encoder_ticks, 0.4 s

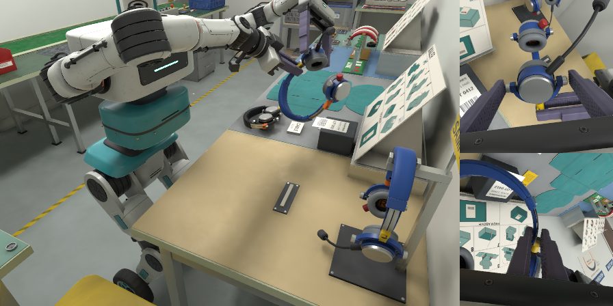R joints 116 5 -99 100 -112 33 88, 447 247 283, 38 76 -52, -63 63 45, 14. L joints 97 67 -65 92 -60 85 17, 496 255 326, 28 -63 -73, -37 -77 52, 105. Torso joints 287. Base. Camera 746 -636 592, -43 71 -56, 86 52 -1
3363,2101,919,3180,776,2422,3053,14,3153,2806,1307,3100,1365,3015,2241,105,287,0,0,2048

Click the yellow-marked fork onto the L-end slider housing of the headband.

3370,2107,910,3214,791,2442,3037,0,3175,2811,1319,3075,1376,3057,2235,105,287,0,0,2048
